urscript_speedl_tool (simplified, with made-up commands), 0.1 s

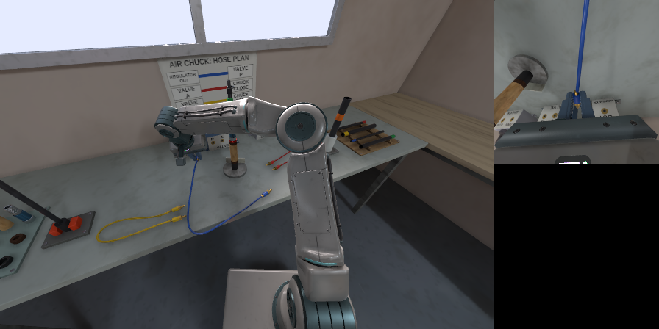R -204 437 511, 5 92 40, -98 12 -15, 13. Base. Camera 540, 0 68 73, 100 0 0

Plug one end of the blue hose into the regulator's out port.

speedl(in_tool([-0.100, 0.132, 0.088, -0.20, -0.06, -0.60]), a=5)
rq_move(255)
set_base([0.000, 0.000, 0.00])
